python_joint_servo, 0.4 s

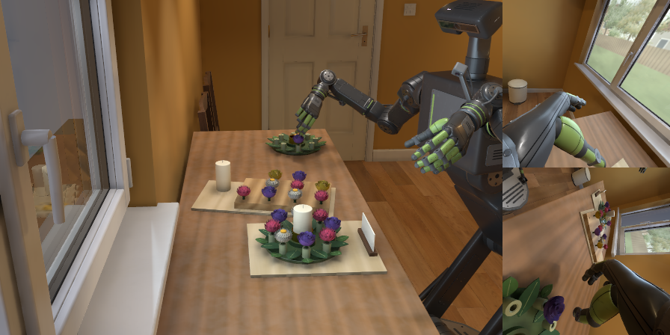R joints -24 50 65 93 94 -95 -107, 299 -593 957, 56 -24 -80, 36 93 -3, 52, tips 15 13 124, 24 80 125, 6 80 125, -10 40 66, -21 39 59. L joints 41 65 -2 142 42 -102 118, 440 329 1189, 78 -34 -53, -43 -90 -6, 96, tips 15 12 123, 21 -106 124, 4 -106 125, -13 -107 122, -28 -104 102. Torso joints 412. Base. Camera 1128 1278 1585, -30 -88 -36, -95 32 -1
right.servo_j([-0.411, 0.868, 1.134, 1.629, 1.642, -1.651, -1.861])
right.gripper.move(0.052)
right.move_thumb(0.015, 0.013, 0.124)
right.move_index(0.024, 0.080, 0.125)
right.move_middle(0.006, 0.080, 0.125)
right.move_ring(-0.010, 0.040, 0.066)
right.move_little(-0.021, 0.039, 0.059)
left.servo_j([0.713, 1.137, -0.043, 2.473, 0.735, -1.780, 2.063])
left.gripper.move(0.096)
left.move_thumb(0.015, 0.012, 0.123)
left.move_index(0.021, -0.106, 0.124)
left.move_middle(0.004, -0.106, 0.125)
left.move_ring(-0.013, -0.107, 0.122)
left.move_little(-0.028, -0.104, 0.102)
torso.move(0.412)
base.move(0.000, 0.000, 0.000)

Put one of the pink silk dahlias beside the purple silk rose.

right.servo_j([-0.351, 0.859, 0.962, 1.857, 1.657, -1.582, -1.694])
right.move_thumb(0.015, 0.012, 0.124)
right.move_middle(0.006, 0.081, 0.125)
right.move_little(-0.021, 0.039, 0.060)
